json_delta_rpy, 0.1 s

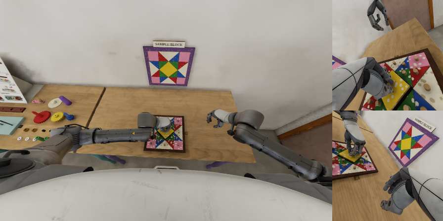R 439 -275 934, 0 0 -100, 83 56 0, 27, tips 15 29 134, 26 72 136, 7 73 135, -11 43 71. L 423 16 845, 0 0 -100, -48 88 0, 4, tips 17 -40 134, 26 -58 136, 7 -61 135, -11 -46 62. Base. Head 2 57. Camera 124 1 1558, 54 2 -84, 4 -100 0

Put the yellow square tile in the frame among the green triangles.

{"right": {"position": {"x": -0.1, "y": 1.1, "z": -0.1}, "grip": 0.27}, "left": {"position": {"x": -0.3, "y": 1.4, "z": -0.1}, "grip": 0.00}}
